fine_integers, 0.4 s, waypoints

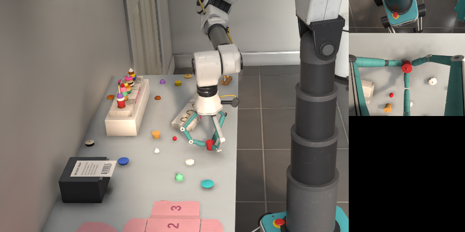R 321 -28 -10, 0 0 -100, 70 71 0, 27, tips 0 -20 168, 18 10 167, -18 10 168. Base. Camera 589 1445 964, -10 -87 -49, -99 15 -8
32147,-2820,-971,-11975,-29039,-2,2743,0,-1993,16754,1756,992,16746,-1762,997,16754,0,0,0

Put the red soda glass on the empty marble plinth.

32148,-2861,-834,-12071,-28989,3,606,0,-1609,16678,1443,774,16674,-1430,763,16672,0,3,0
